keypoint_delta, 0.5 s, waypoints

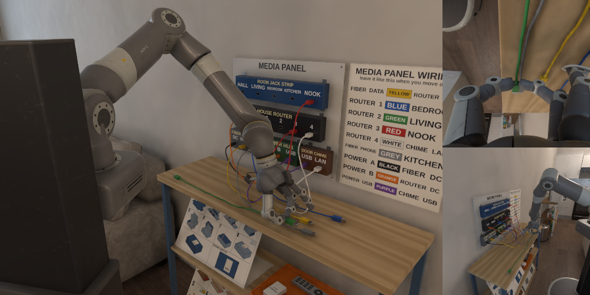R 178 547 908, 29 94 -19, 67 -5 74, 8, tips 0 -16 159, 30 105 171, 0 15 160, -30 102 173. Base. Camera 582, -1 33 95, 100 3 0

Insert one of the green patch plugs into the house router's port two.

R500498500505500506495500494t500509494i500490505m500487494r500492504 B500500500
